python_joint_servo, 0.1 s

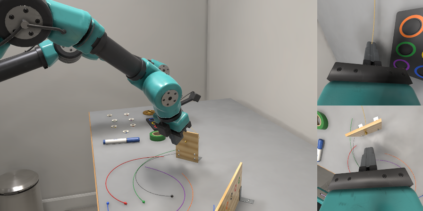R joints -13 53 81 -4 29 158, 768 -66 101, 29 36 -89, 60 -79 -12, 0. L joints 8 64 51 5 35 58, 890 341 44, 52 -27 -81, -80 18 -57, 0. Camera 543 -926 479, 19 94 -29, 98 -20 -3
right.servo_j([-0.234, 0.917, 1.418, -0.078, 0.510, 2.765])
right.gripper.move(0.000)
left.servo_j([0.134, 1.110, 0.884, 0.079, 0.604, 1.013])
left.gripper.move(0.000)

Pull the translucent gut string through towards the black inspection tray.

right.servo_j([-0.230, 0.958, 1.399, -0.080, 0.486, 2.764])
left.servo_j([0.111, 1.108, 0.906, 0.033, 0.619, 1.077])
